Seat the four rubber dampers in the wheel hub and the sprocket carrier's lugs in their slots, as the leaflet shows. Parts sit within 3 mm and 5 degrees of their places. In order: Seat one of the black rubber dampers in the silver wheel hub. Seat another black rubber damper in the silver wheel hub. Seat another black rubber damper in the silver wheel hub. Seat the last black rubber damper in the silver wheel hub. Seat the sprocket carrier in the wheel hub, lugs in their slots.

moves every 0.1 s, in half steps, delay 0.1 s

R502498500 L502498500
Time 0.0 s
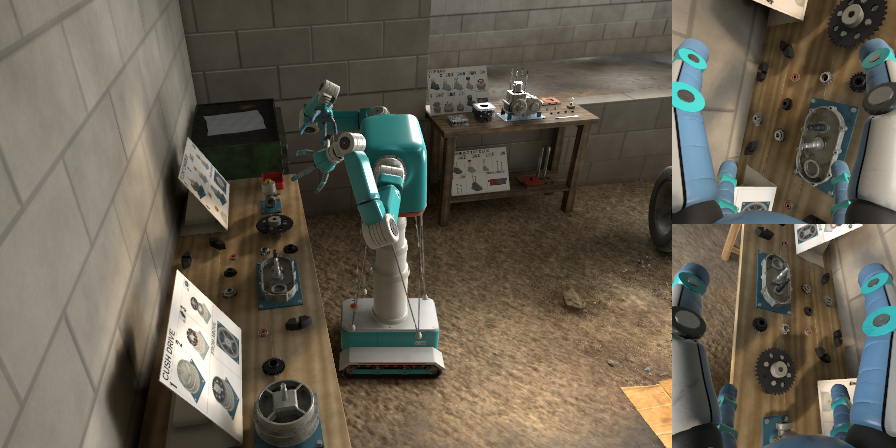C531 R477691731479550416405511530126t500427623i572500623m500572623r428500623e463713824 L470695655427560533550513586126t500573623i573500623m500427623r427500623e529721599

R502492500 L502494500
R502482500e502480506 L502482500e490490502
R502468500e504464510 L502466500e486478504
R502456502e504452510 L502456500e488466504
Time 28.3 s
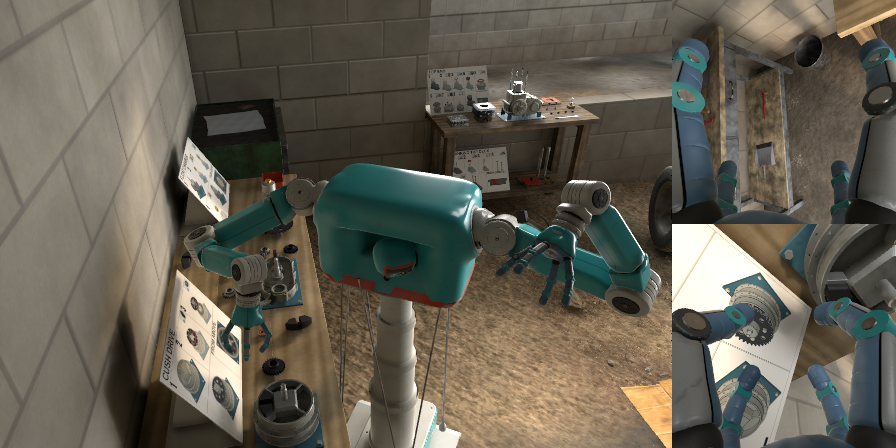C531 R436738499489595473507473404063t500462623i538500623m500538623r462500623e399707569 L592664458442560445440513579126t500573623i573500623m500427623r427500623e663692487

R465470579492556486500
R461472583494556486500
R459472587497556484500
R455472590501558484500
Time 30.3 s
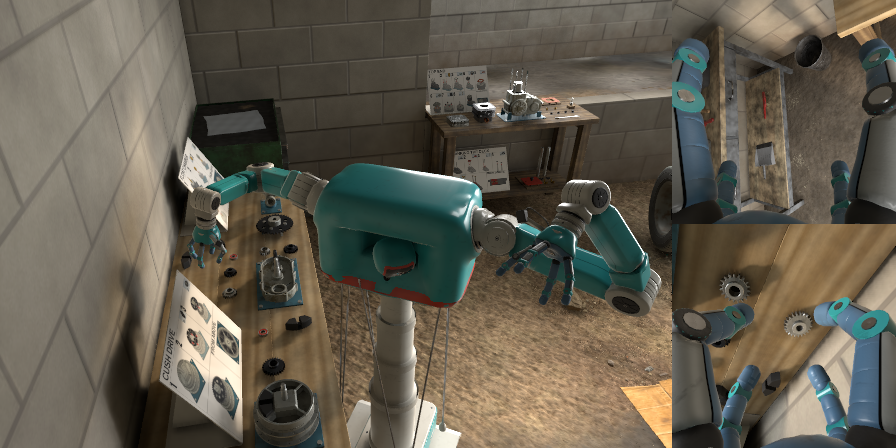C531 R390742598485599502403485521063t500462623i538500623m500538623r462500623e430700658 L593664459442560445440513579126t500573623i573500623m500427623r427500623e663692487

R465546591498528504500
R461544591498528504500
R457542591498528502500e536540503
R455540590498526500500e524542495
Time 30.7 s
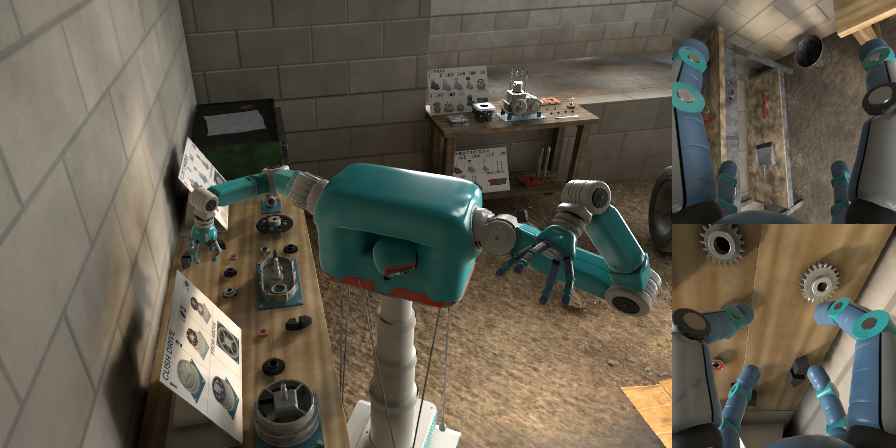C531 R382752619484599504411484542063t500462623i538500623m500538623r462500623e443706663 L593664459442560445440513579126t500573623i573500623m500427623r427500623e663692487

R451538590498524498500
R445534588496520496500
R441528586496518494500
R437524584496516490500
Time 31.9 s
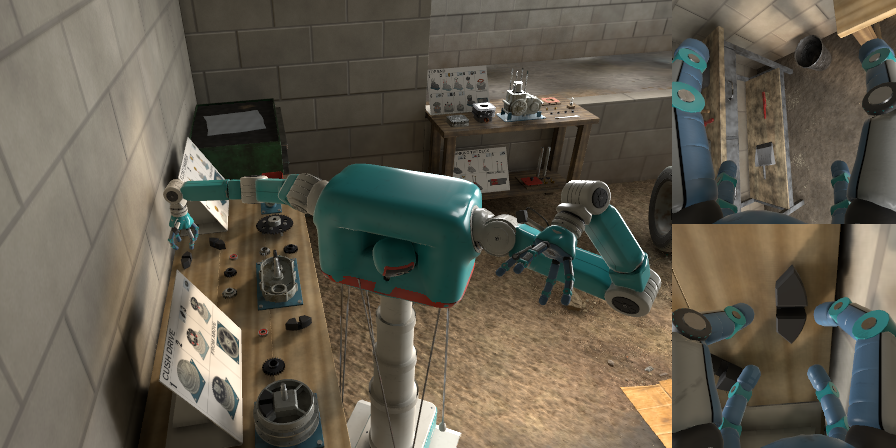C531 R353768660499600500425500566063t500462623i538500623m500538623r462500623e425708651 L592664459442560445440513579126t500573623i573500623m500427623r427500623e663692487

hold
hold
hold
R502500498
hold
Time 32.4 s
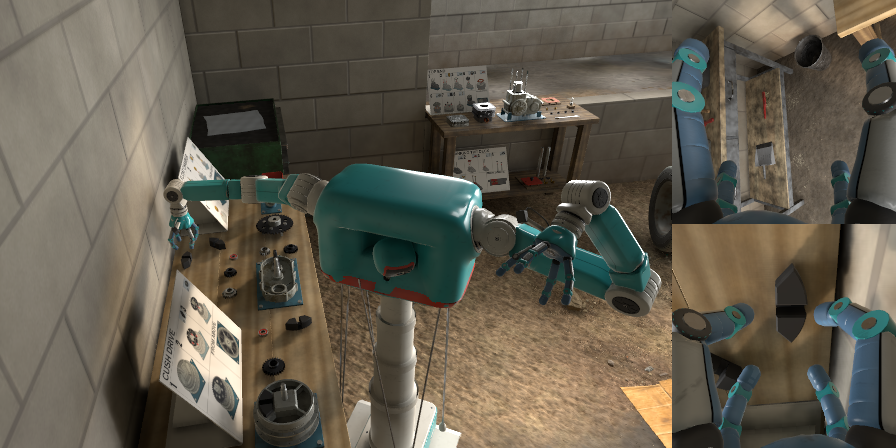C531 R353768660499600500425499566063t500462623i538500623m500538623r462500623e425708651 L593664459442560445440513579126t500573623i573500623m500427623r427500623e663692487

hold
hold
R494526498500500498500
R488554496
R488560496
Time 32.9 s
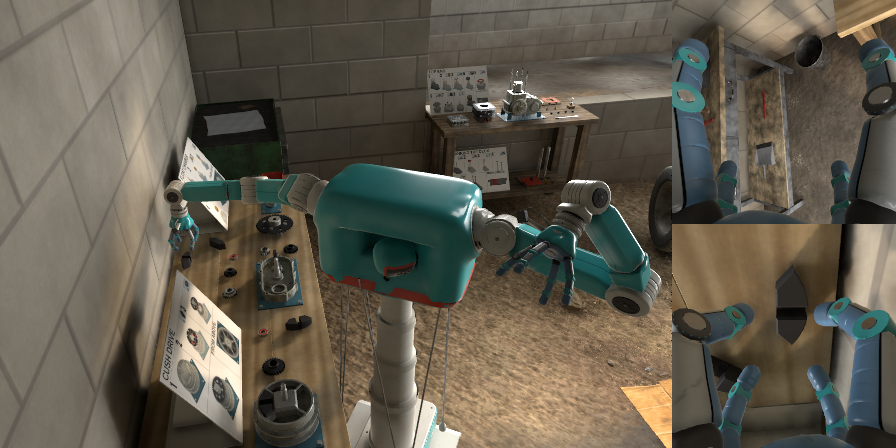C531 R353772659500600500425500566063t500462623i538500623m500538623r462500623e422710647 L593664459442560445440513579126t500573623i573500623m500427623r427500623e663692487

R494550500i499500500m500499500
R500536502t500504500i494500499m500494499r506500499
R500524502t500502500i498500500m500498500r502500500
R498512500t500504499i495500499m500495499r505500499
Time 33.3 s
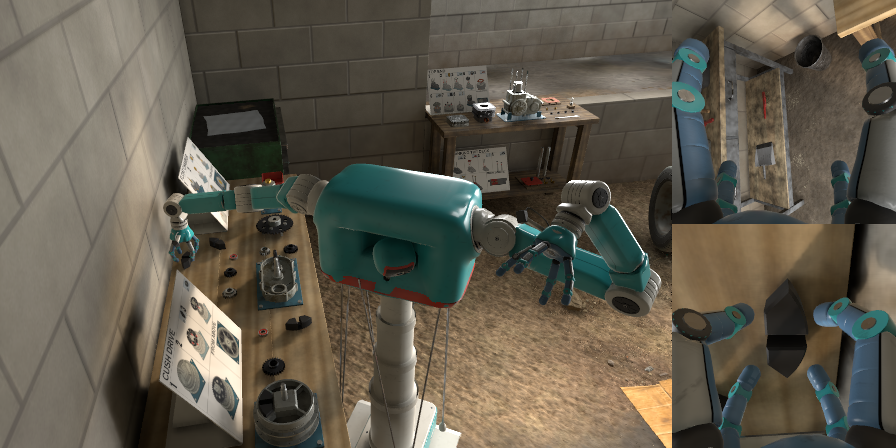C531 R351783659500600500425500566058t500464623i535500623m500536623r464500623e420714643 L593664459442560445440513579126t500573623i573500623m500427623r427500623e663692487

Rt500499500i501500500m500501500r499500500
hold
R502498500t500503501i497500501m500497501r503500501
Rt500510501r508500501
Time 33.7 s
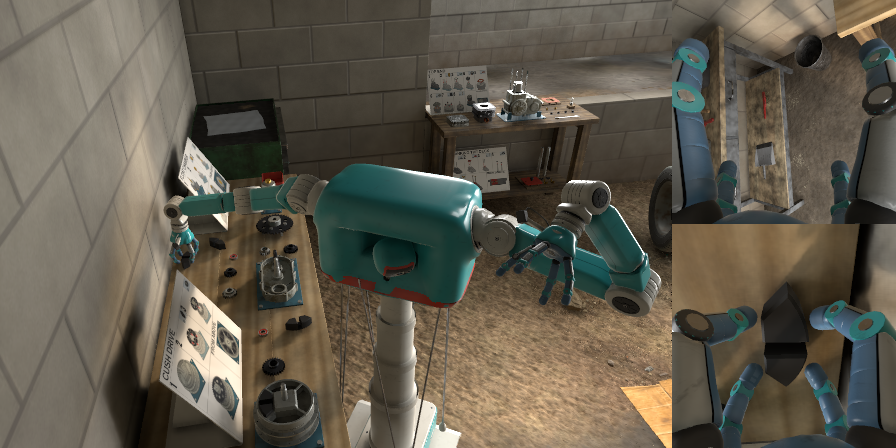C531 R351784659500600500425500566058t500464623i535500623m500535623r465500622e420714643 L593664459442560445440513579126t500573623i573500623m500427623r427500623e663692487

Rt500505500i495500500m500495500r506500500
Rt500506500i495500500m500494500r505500500
Ri495500500m500494500r504500500
Rt500505499i495500499m500495499r505500499
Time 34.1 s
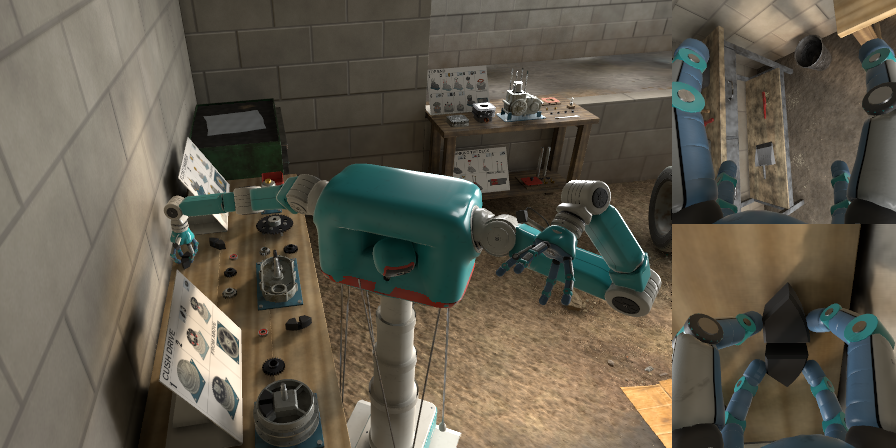C531 R351784659500600500425500566045t500472624i531500624m500530624r471500623e420714643 L593664459442560445440513579126t500573623i573500623m500427623r427500623e663692487

Rt500508497i490500496m500490496r510500496
Rt500510496i486500495m500486495r514500495
Rm500487495
Rr512500496
Rr511500496
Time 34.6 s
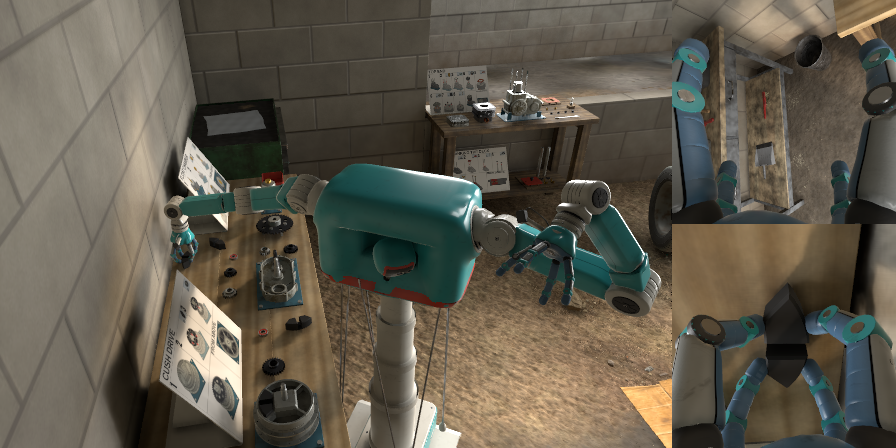C531 R351784659500600500425500566041t500474623i529500623m500528623r474500622e420714643 L593664459442560445440513579126t500573623i573500623m500427623r427500623e663692487

hold
hold
R504474496
R510450492500498500500
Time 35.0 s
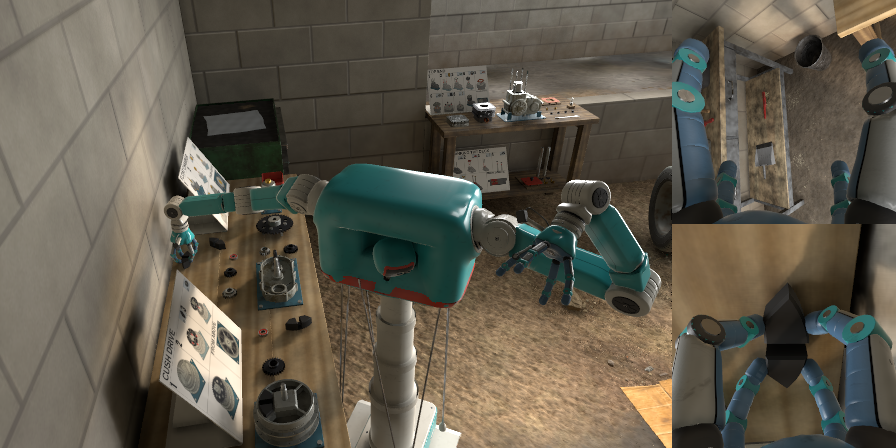C531 R351783659500600500425500566041t500474623i529500623m500528623r473500622e420714643 L592664459442560445440513579126t500573623i573500623m500427623r427500623e663692487

R525436479
R541430465
R554430452498498498500
R566438444498496498500
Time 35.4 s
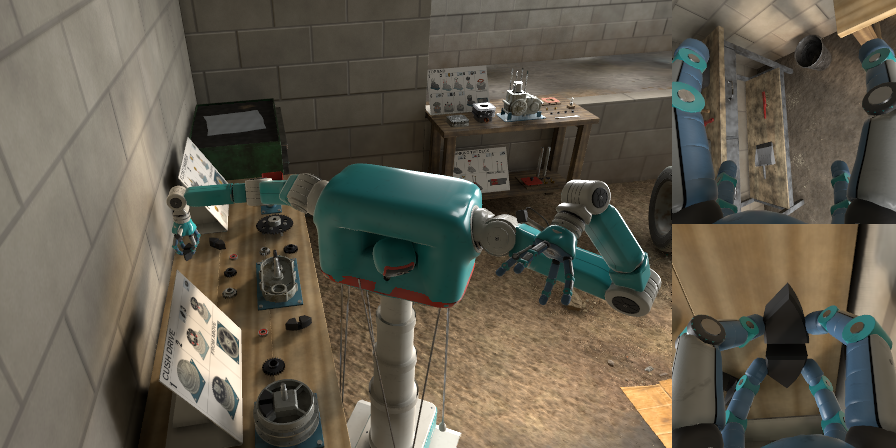C531 R358769653500600500425500566041t500474623i529500623m500528623r473500622e428711652 L593664459442560445440513579126t500573623i573500623m500427623r427500623e663692487

R574446438
R576452433500496500500
R572460430500496498500e543496523
R568464426498494498500
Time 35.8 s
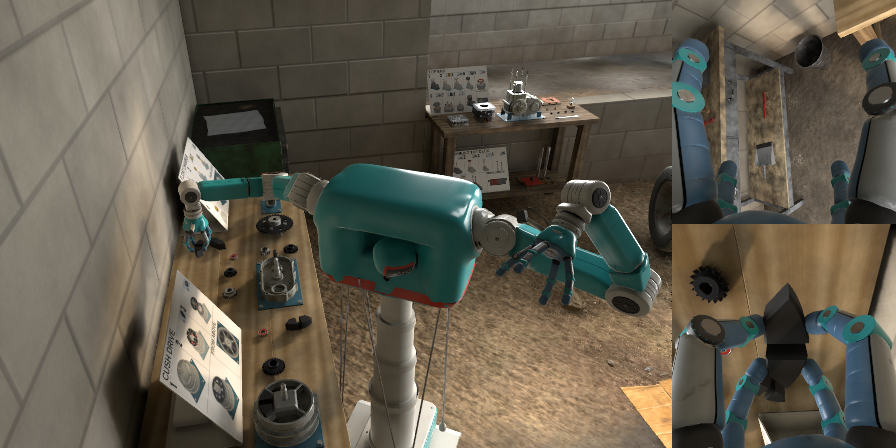C531 R374758639499600501423499563041t500474623i529500623m500528623r473500622e441710661 L593664459442560445440513579126t500573623i573500623m500427623r427500623e663692487

R563466420498492498500
R561470414500492498500
R555474410500490498500
R549476406498488498500
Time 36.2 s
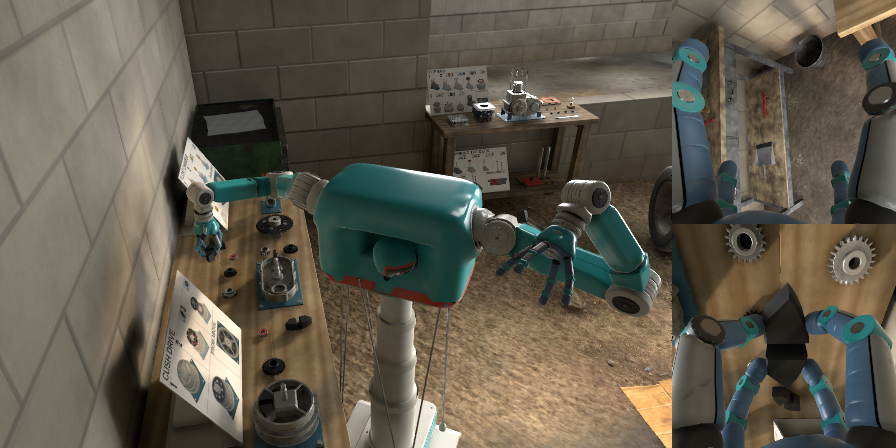C531 R388751621500600501419500559041t500474623i529500623m500528623r473500622e445710663 L593664459442560445440513579126t500573623i573500623m500427623r427500623e663692487

R543478403498486500500e464488487
R539482401500486500500e450472486
R537484401500486498500e437474474
R533486399498484498500e429466466
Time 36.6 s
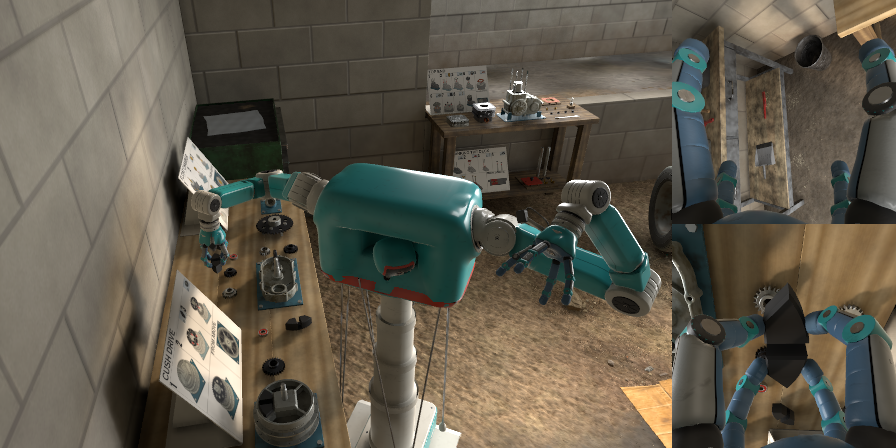C531 R398746597500600501413500549041t500474623i529500623m500528623r473500622e433707658 L593664459442560445440513579126t500573623i573500623m500427623r427500623e663692487

R531488397498482500500e422466453
R531488399498482500500e424478442
R531488399496482500500e428484436
R533488399494480500500
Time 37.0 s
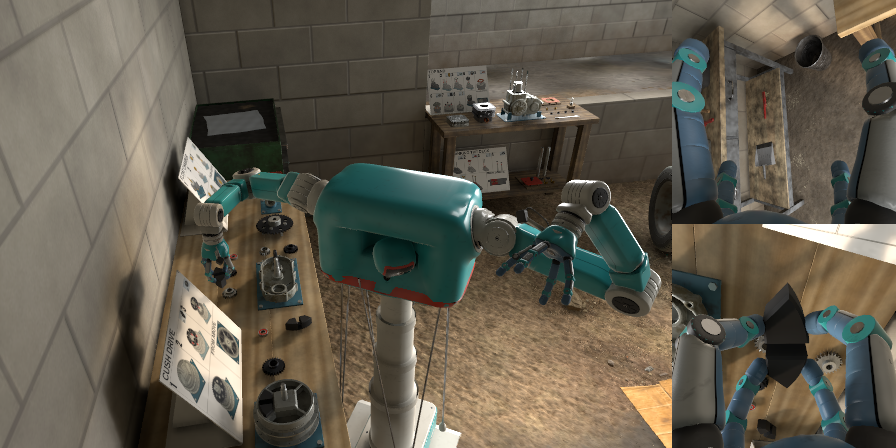C531 R405744574499600499407500537041t500474623i529500623m500528623r473500622e416701645 L593664459442560445440513579126t500573623i573500623m500427623r427500623e663692487

R537488401492480502500
R539488401490478502500
R541486403490476502500
R541486405488476504500e453476413
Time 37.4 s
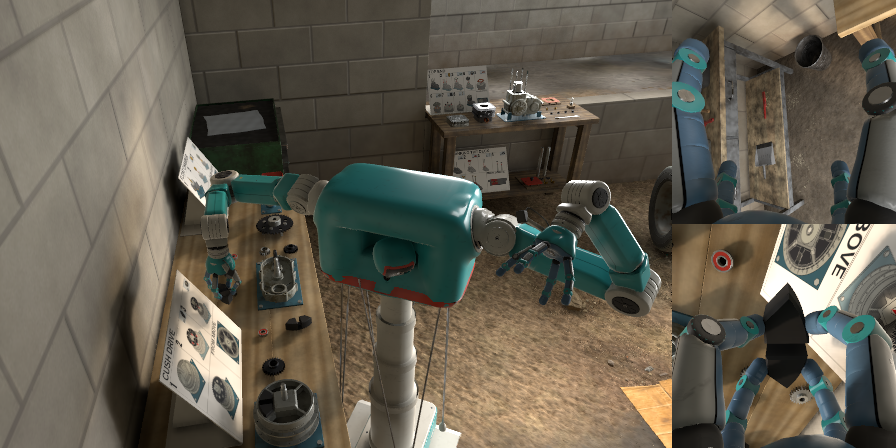C531 R412743555498600494403500522041t500474623i529500623m500528623r473500622e406696632 L593664459442560445440513579126t500573623i573500623m500427623r427500623e663692487

R541486407486478506500e463502411
R543486407486476506500e471532405
R545488406486474506500e481550397
R549488406484474509500i488501496m501488496
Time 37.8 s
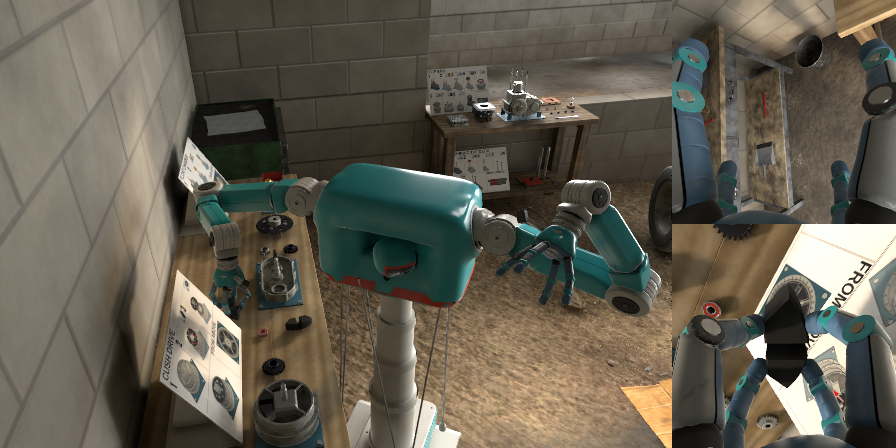C531 R421740534495599485400496504041t500474623i529500623m500528623r473500622e397695612 L593664459442560445440513579126t500573623i573500623m500427623r427500623e663692487

R551486408484474509500i488501496m501488496
R551486408486472510500i488501496m501488496
R551488408490470510500i488501496m501488496
R553488408492470510500i488501496m501488496
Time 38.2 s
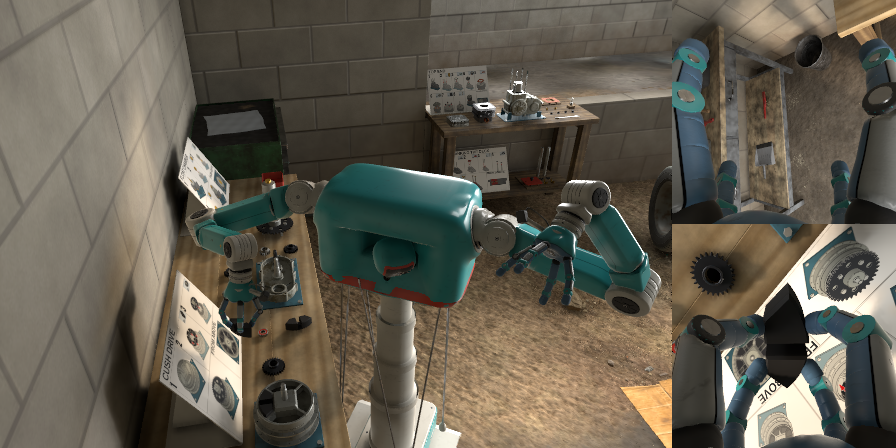C531 R433738513492596474402488484041t500474623i529500623m500528623r473500622e396705588 L593664459442560445440513579126t500573623i573500623m500427623r427500623e663692487

R553488408496468510500i488501496m501488496e522502389
R553486410500468510500i488501496m501488496e524480391
R553486412506466508500i488501496m501488496e531478395
R551488418510466506500i488501496m502488496r511501497e539484403
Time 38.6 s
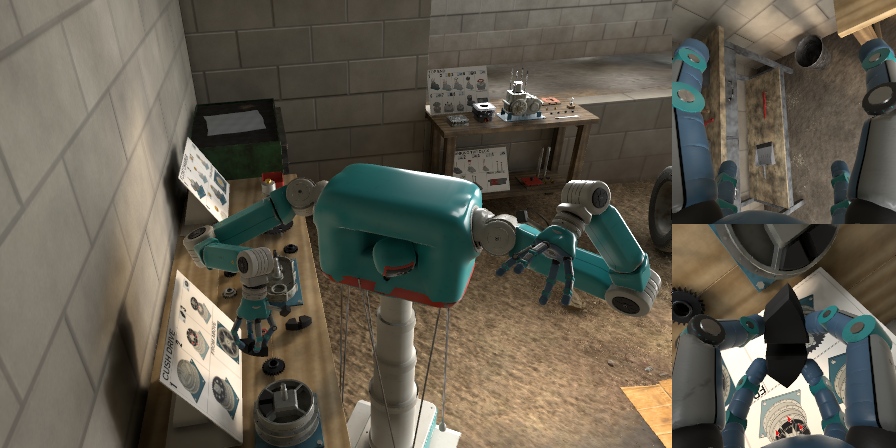C531 R445735493491595471410480461041t500474623i529500623m500528623r473500622e401706563 L592664458442560445440513579126t500573623i573500623m500427623r427500623e663692487

R548492428514468504500i488501496m502488496r511501497e541480413
R544492439518468501500i488501496m502488496r511501496e537462423
R540498445520470499500i488501496m502488496r511501496e540464431
R536506447520470497500i488501496m502488496r511501496
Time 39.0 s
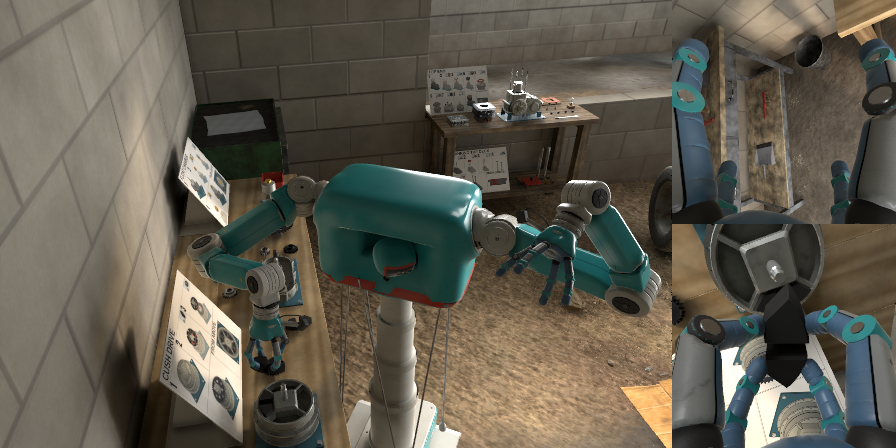C531 R455734477495598482423484438041t500474623i529500623m500528623r473500623e410700543 L592664458442560445440513579126t500573623i573500623m500427623r427500623e663692487

R536528449520470495500i488501496m502488496r511501496
R534548449520472495500i488501496m502488496r511501496
R527562461514478498500i488501496m502488496r511501496
R517568477508486498500i488501496m502488496r511501496
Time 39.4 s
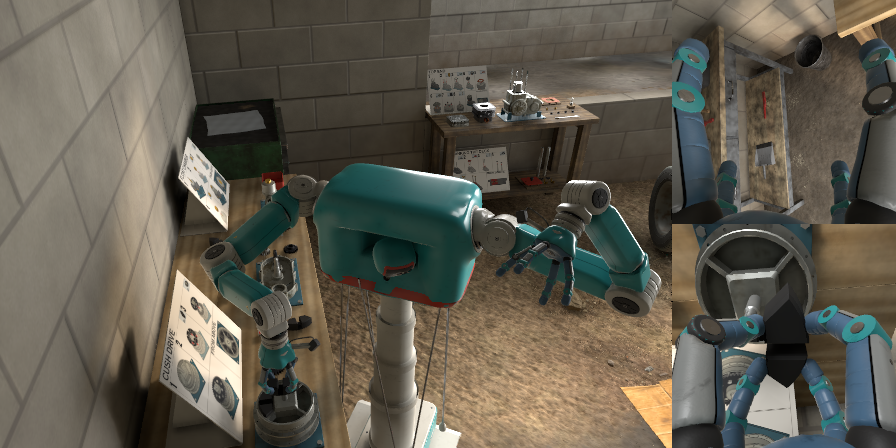C531 R464745466500600498440498420041t500474623i529500623m500528623r474500623e424700528 L593664458442560445440513579126t500573623i573500623m500427623r427500623e663692487

R508562492i488501496m502488496r511501496
R502546498500498500500i488501496m502488496r511501496
R502524500i488501496m502488496r511501496
Ri488501496m502488496r511501496
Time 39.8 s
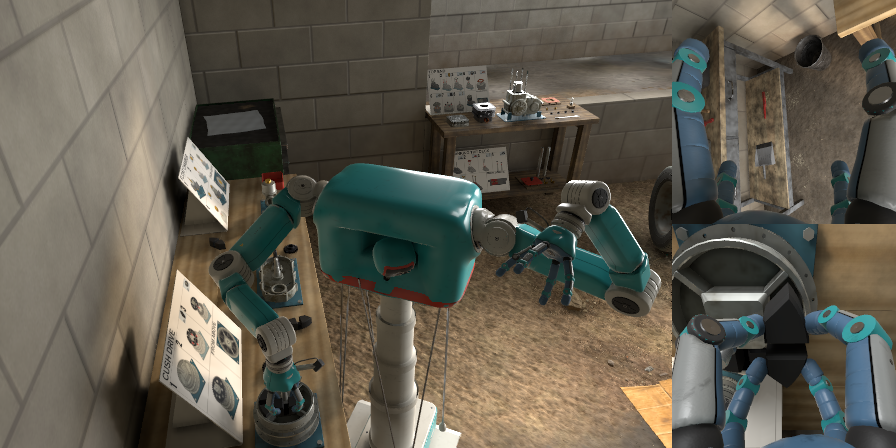C531 R465756464500600500442500418041t500474623i529500623m500528623r474500623e427705527 L592664458442560445440513579126t500573623i573500623m500427623r427500623e663692487

R500498502i488501496m502488496r511501496
Ri488501496m502488496r511501496
Ri488501496m502488496r511501496
Ri487501496m502488496r511501496
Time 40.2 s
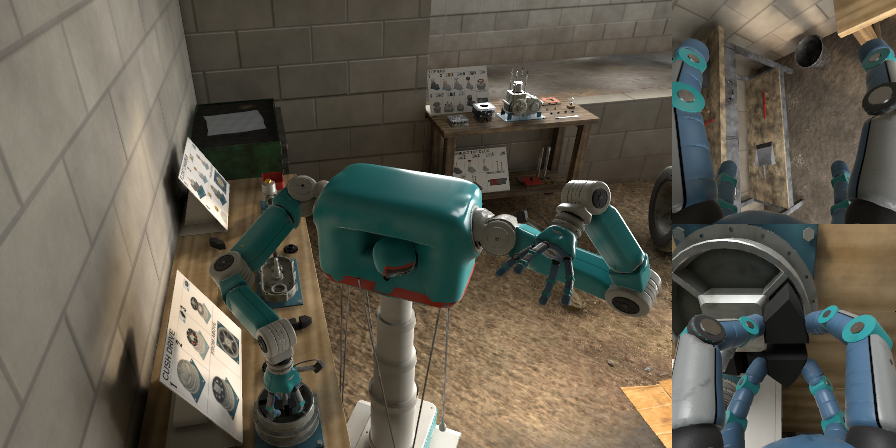C531 R465756464500600500442500418041t500474623i529500623m500528623r474500623e427705527 L592664458442560445440513579126t500573623i573500623m500427623r427500623e663692487

Ri487501496m502488496r511501496
R500496502i487501496m502488496r511501496
Ri488501496m502488496r511501496
Ri488501496m502488496r511501496
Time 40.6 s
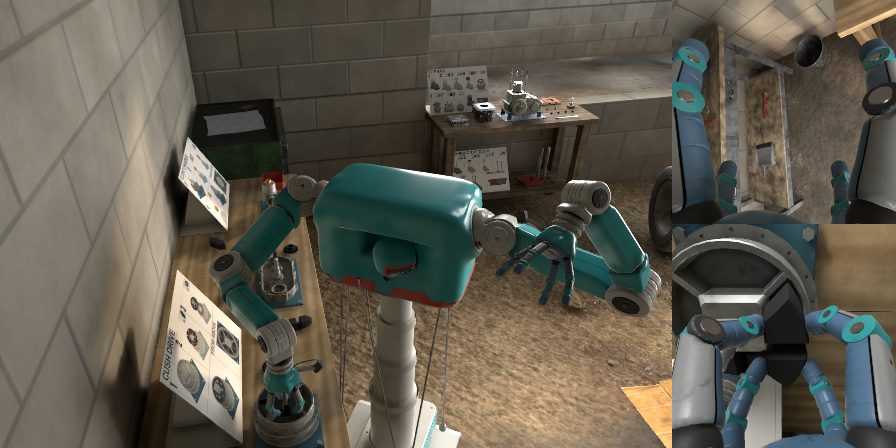C531 R465756464500600500442500418041t500474623i529500623m500528623r474500623e427705527 L592664458442560445440513579126t500573623i573500623m500427623r427500623e663692487

R502496502i487501496m502488496r511501496
Ri487501496m502488496r511501496
R500500502i487501496m502488496r511501496
R498508500i487501496m502488496r511501496
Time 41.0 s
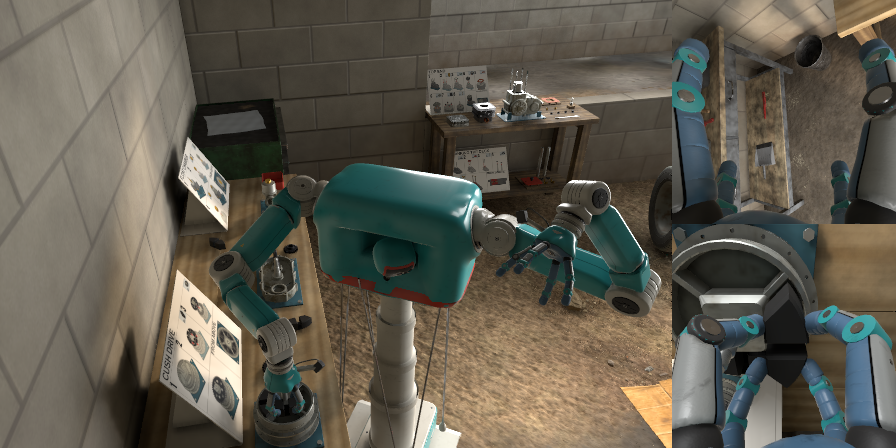C531 R465756465500600500442500418041t500474623i529500623m500528623r474500623e427705528 L592664458442560445440513579126t500573623i573500623m500427623r427500623e663692487

R496514498i487501496m502488496r511501496
R498514500i487501495m502488496r511501496
R500512502i487501495m502488496r511501496
R500508502i487501496m502488496r511501496
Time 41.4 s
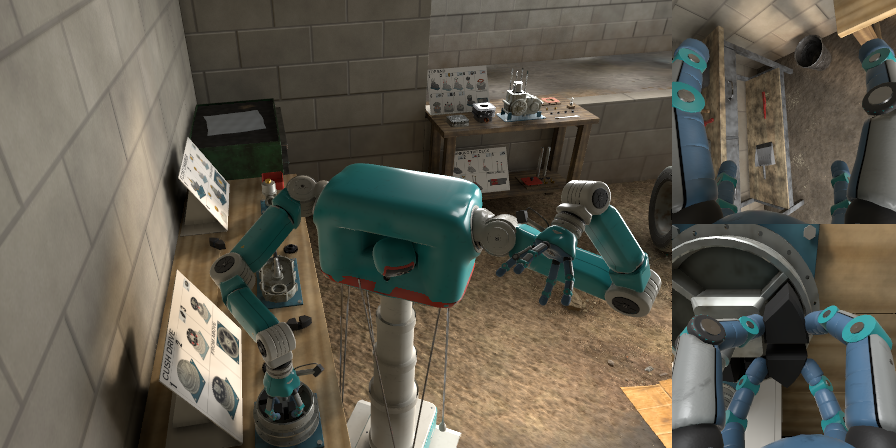C531 R464759464500600500442500418041t500474623i528500622m500528623r473500623e427707528 L592664458442560445440513579126t500573623i573500623m500427623r427500623e663692487

R500506500i488501496m502488496r511501496
R502506500i488501496m502488496r511501496
R502504502i488501496m502488496r511501496
Ri488501496m502488496r511501496
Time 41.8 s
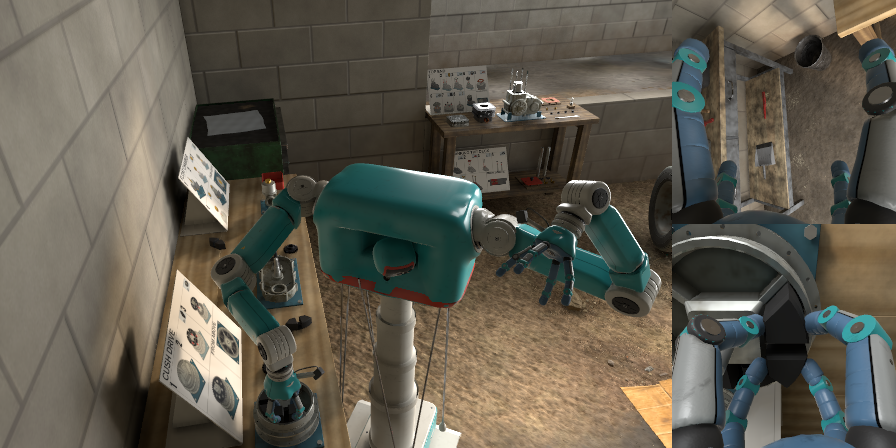C531 R464761464500600500442500418041t500474623i528500623m500528623r474500623e428707528 L592664458442560445440513579126t500573623i573500623m500427623r427500623e663692487

Ri487501496m502488496r511501496
Ri487501496m502488496r511501496
Ri487501496m502488496r511501496
Rt500504499i493501498m501493498r506501498
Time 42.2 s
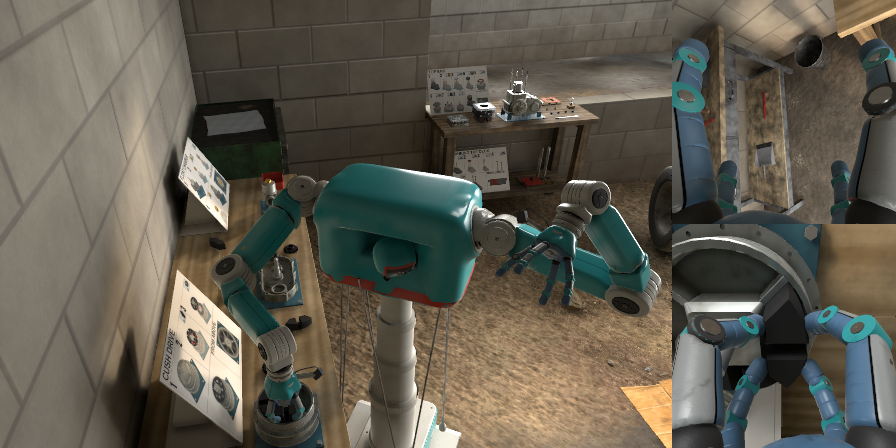C531 R464761464500600500442500418041t500474623i528500623m500528623r474500623e428708528 L592664458442560445440513579126t500573623i573500623m500427623r427500623e663692487

Rt500501500i499500500m500499500r501500500
Rt500499500i501500500m500501500r499500500
Rt500498500i502500500m500502500r498500500
Rt500496500i503500500m500503500r497500500
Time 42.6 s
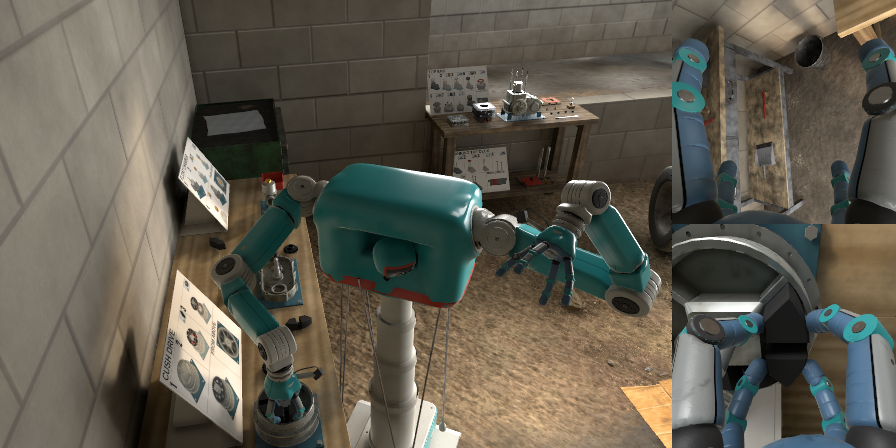C531 R464761464500600500442500418044t500472623i530500623m500530623r472500623e428708528 L592664458442560445440513579126t500573623i573500623m500427623r427500623e663692487

Rr497500500
Rm500502500
Rt500498500m500501500r498500500
R500494500
